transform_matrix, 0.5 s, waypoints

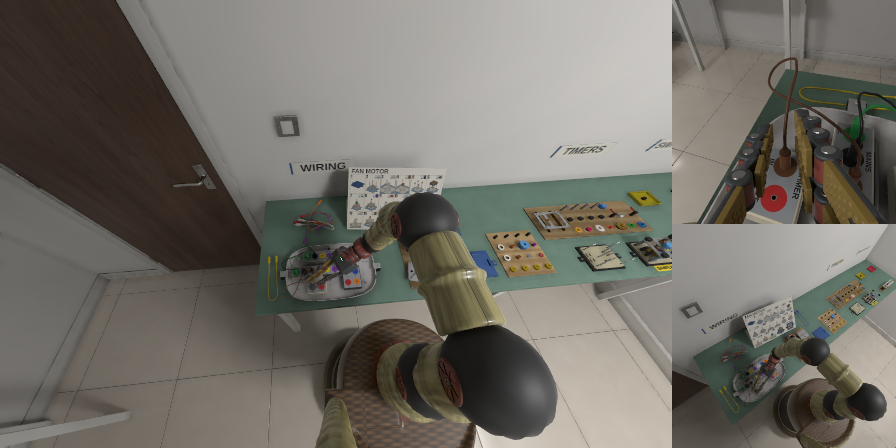R 346 269 91, -35 81 -48, 92 40 0, 21. Base. Camera 48 191 932, 56 -2 -83, -3 -100 0
matrix: -0.191 0.918 -0.349 0.346 0.435 0.398 0.808 0.269 0.880 0.002 -0.475 0.091; gripper: 0.021
base: 0.000 0.000 0.000

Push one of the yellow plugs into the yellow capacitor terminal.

matrix: -0.460 0.751 -0.474 0.362 0.510 0.661 0.551 0.270 0.727 0.012 -0.687 0.181
